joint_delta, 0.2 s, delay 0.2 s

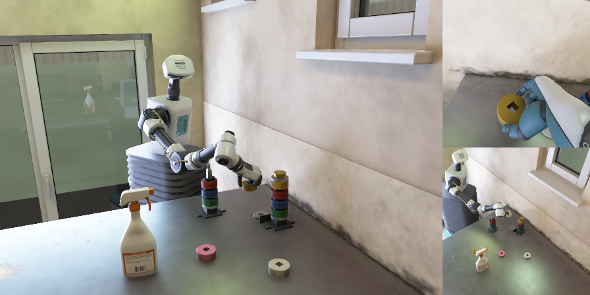R joints 69 15 64 55 -105 -18, 653 -209 95, -28 36 -89, 78 63 1, 39, tips 15 10 124, 15 81 125, 6 45 63, -10 42 56, -22 42 51. Torso joints 200. Base. Camera 1416 -1449 665, -57 78 -27, 81 58 -3

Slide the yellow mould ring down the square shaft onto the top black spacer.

R462609716566494745485t502521498i502479497m500500500r499502499l501499500 B500500500
